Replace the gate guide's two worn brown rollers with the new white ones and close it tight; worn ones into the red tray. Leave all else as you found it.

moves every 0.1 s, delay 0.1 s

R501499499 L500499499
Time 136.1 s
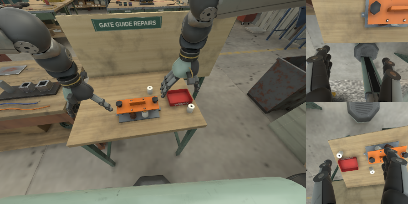C550 R526578333500600500400500493126t500425645i523574647m500574647r477574647e588489292 L433590316501600500600499506126t500576645i523426647m500426647r477426647e378499268

R501496499 L500496499
R500490499e499491501 L501489499e501491501
R500482498e499483501 L501482498e501482502
R501478498e499479502 L501478498e501479502
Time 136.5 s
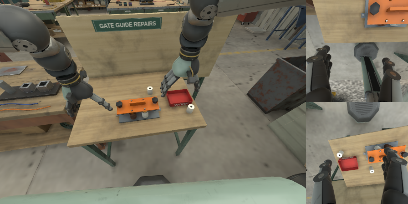C550 R526577333500600500400500493126t500425645i523574647m500574647r477574647e588489292 L433590316501600500600499506126t500576645i523426647m500426647r477426647e378500268

R501480498e499480502 L501480498e501480503
R501486499e499486503 L501486499e501485503
Re499495502
hold
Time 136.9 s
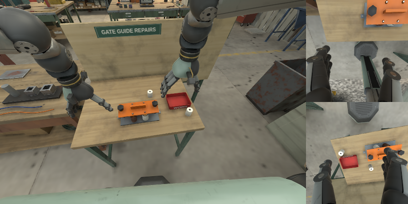C550 R526578333500600500400500493126t500425645i523574647m500574647r477574647e588489293 L433590316501600500600499506126t500576645i523426647m500426647r477426647e378499268

R500499499
hold
hold
B501500500
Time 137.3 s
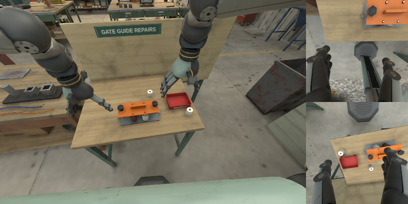C550 R526578333500600500400500493126t500425645i523574647m500574647r477574647e588489292 L433590316501600500600499506126t500576645i523426647m500426647r477426647e378499268

B508501503
B519502507
B529503510
B538505513
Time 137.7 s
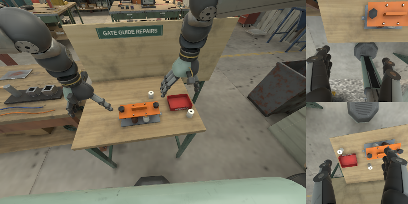C550 R526577334500600501400500493126t500425645i523574647m500574647r477574647e588489293 L433590317501600500600499506126t500576645i523426647m500426647r477426647e378499269

L499501503 B545506515
B548506516
B547505516
B544505516
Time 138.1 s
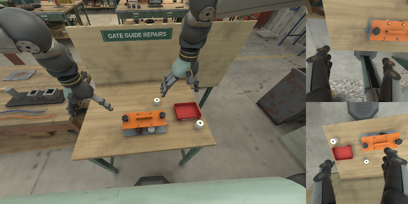C550 R526578333500600500400500493126t500425645i523574647m500574647r477574647e588489289 L433591316501600500600499506126t500576645i523426647m500426647r477426647e379499266

B539505514
B530504510
B520502507
hold
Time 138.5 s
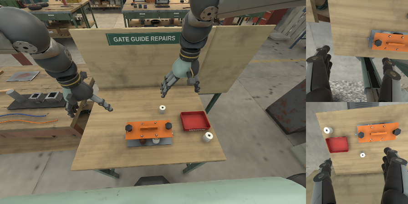C550 R526578332500600500400500493126t500425645i523574647m500574647r477574647e589488289 L433590315501600500600499506126t500576645i523426647m500426647r477426647e379499266

hold
hold
hold
hold
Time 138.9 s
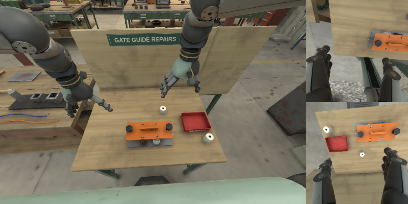C550 R526577333500600500400500493126t500425645i523574647m500574647r477574647e588488293 L433590315501600500600499506126t500576645i523426647m500426647r477426647e378499268

hold
hold
hold
hold
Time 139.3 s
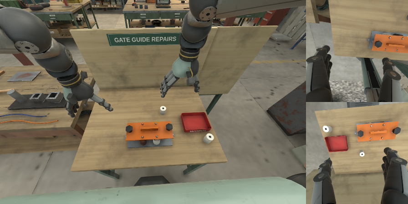C550 R526578333500600500400500493126t500425645i523574647m500574647r477574647e588489292 L433591316501600500600499506126t500576645i523426647m500426647r477426647e378499268

hold
R499514495500509500500t500501500i500499500m500499500r500499500 L511510499500509500500t500498500i500502500m500502500r500502500
R496531492500519500500t500505500i500495500m500495500r500495500 L521522501500519500500t500495500i500505500m500505500r500505500
R495545490500528500500t500508500i500492500m500492500r500492500 L530533502500528501500t500492500i500508500m500508500r500508500
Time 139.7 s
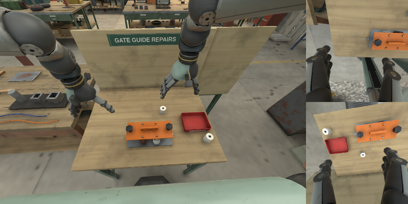C550 R526582332500600500400500503126t500425645i523573647m500573647r477573647e588490294 L436594316501600500600499497126t500574645i523427647m500427647r477427647e379499271

R495552487500532501500t500510500i500490500m500490500r500490500e499526522 L536537501500532500500t500490500i500509500m500509500r500509500
R495556484500534501500t500510500i500490500m500490500r500490500 L539540499500535500500t500490500i500510500m500510500r500510500
R494554483501535500500t500508499i500490499m500490499r500490499 L538539499501535500500t500492500i500510500m500510500r500510500e535510537
R493553483501535500500t500507499i500490499m500490499r500490499 L536539499501535500500t500493500i500511500m500511500r500511500e538513535
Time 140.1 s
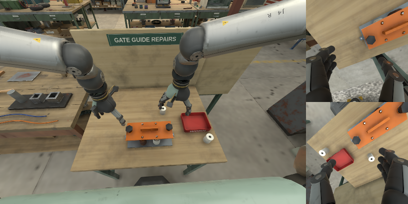C550 R523605326500600500413500549106t500437646i523560647m500560647r477560647e587501303 L451610316500600499586500450106t500563645i523439647m500439647r477439647e390502285

R493550485500532501500t500506500i500490500m500490500r500490500 L533537499501532500500t500494500i500511500m500511500r500511500e536516532
R494541488500525501500t500506500i500489500m500489500r500489500 L526530499500524499500t500494500i500511500m500511500r500511500e529516525
R497528492500516500500t500508500i500489500m500489500r500489500 L517520500500515499500t500493500i500511500m500511500r500511500
R498514495500508500500t500509500i500488500m500488500r500488500 L508510499501508499500t500492499i500511500m500511500r500511500
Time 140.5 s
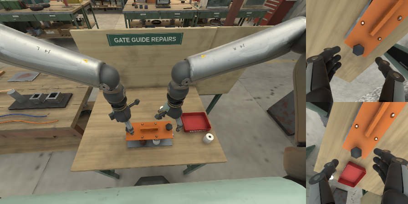C550 R520626321500600500441500581086t500444645i523547647m500547647r477547647e583515312 L464625316500600500558500419086t500556646i523453647m500453647r477453647e405508298

R499503498t500509500i500489500m500489500r500489500 Lt500491499i500512500m500512500r500512500
Rt500509499i500495500m500495500r500495500 L499499498500500500500t500490500i500505500m500505500r500505500
Rt500510500i500495500m500495500r500495500 Lt500490500i500505500m500505500r500505500
Rt500510500i500496500m500496500r500496500 Lt500490500i500504500m500504500r500504500
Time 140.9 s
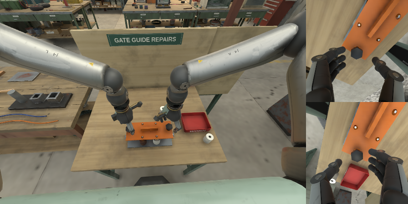C550 R520628320500600500444500583066t500453645i523537647m500537647r477537647e583517314 L465627316500600500554500416066t500547645i523463647m500463647r477463647e408510301

Rt500510500 Lt500490500
R500499499t500503500 Lt500498499
Rt500510498i500493499m500493499r500493499 Lt500491499i500506499m500506499r500506499
Rt500502500i500499500m500499500r500499500 Lt500498500i500500499m500500499r500500499
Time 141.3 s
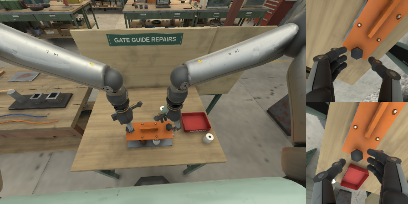C550 R520628320500600500444500583054t500462645i523533647m500533647r477533647e582517313 L465627316500600500555500416054t500539645i523467647m500467647r477467647e408510300

Rt500504500i500499500m500499500r500499500 Lt500497500i500501500m500501500r500501500
Rt500500501i500503500m500503500r500503500 Li500498500m500498500r500498500
Ri500502500m500502500r500502500
hold
Li500499500m500499500r500499500
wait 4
R500499498 L500498498
hold
